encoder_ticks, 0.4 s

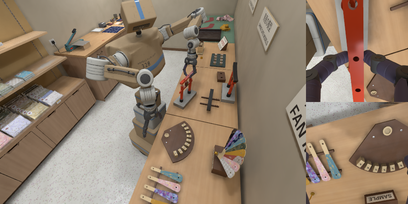R joints -49 136 44 98 -71 26 46, 399 -391 250, 0 0 -100, 0 100 0, 126, tips 0 -74 146, 0 74 147. L joints 118 20 -105 113 -69 21 2, 346 130 253, 1 -10 -99, 100 -4 1, 13, tips 0 14 145, 0 -16 146. Torso joints 572. Base. Camera 733 -722 885, -49 53 -70, 79 61 -10
1495,3599,2545,3158,1242,2344,2577,126,0,-74,146,0,74,147,3394,2281,850,3332,1266,2287,2068,13,0,14,145,0,-16,146,572,0,0,2048

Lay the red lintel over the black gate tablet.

1495,3599,2545,3159,1242,2343,2578,126,0,-74,146,0,74,147,3376,2274,850,3357,1278,2266,2095,0,0,-7,134,0,17,128,572,0,0,2048
